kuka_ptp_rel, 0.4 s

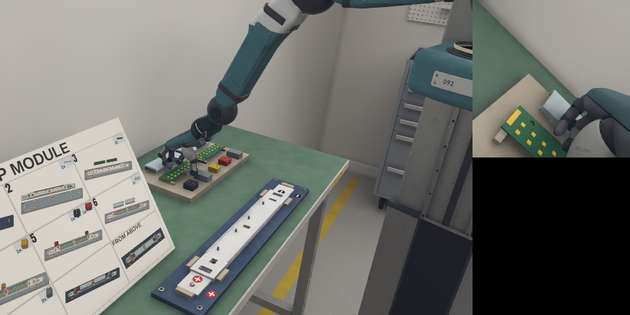R joints 77 89 65 -12 -1, 214 -621 24, -1 0 -100, 23 -97 0, 25, tips 16 19 106, 16 75 107, 6 44 74. Torso joints 936. Base. Camera 962 181 606, -70 -57 -43, -66 75 9

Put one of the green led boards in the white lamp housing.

PTP_REL {A1 -0.01, A2 0.23, A3 0.19, A4 -0.42, A5 0.00}
GRIP(25.5)
